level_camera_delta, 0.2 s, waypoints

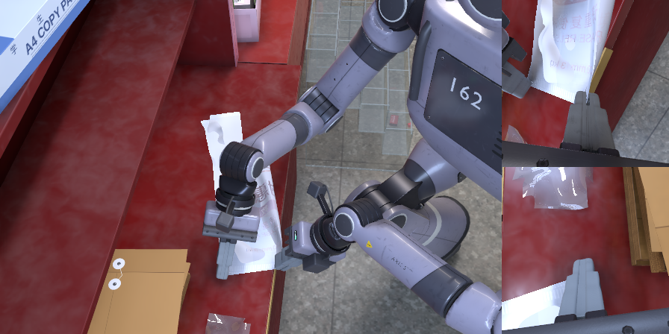R -117 949 550, -23 82 -52, -97 -23 6, 0. L -6 953 565, -58 80 15, 81 57 8, 2. Camera 968, -5 77 64, 100 7 0

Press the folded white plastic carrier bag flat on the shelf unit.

R500501500500500500500 L504501501500500500503
